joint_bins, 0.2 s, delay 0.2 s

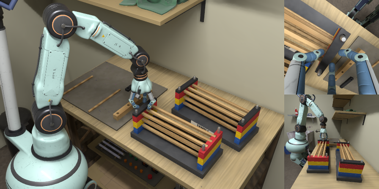R joints 24 4 121 3 44 -117, 339 -159 155, 2 -4 -100, -4 100 -4, 42, tips 0 -31 146, 24 15 146, -24 15 146. Torso joints 220. Base. Camera -426 -884 1033, 57 55 -61, 67 -74 -4

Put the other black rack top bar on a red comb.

129 122 122 128 140 128 76 128 128 128 128 128 128 127 128 129 128 128 128 128
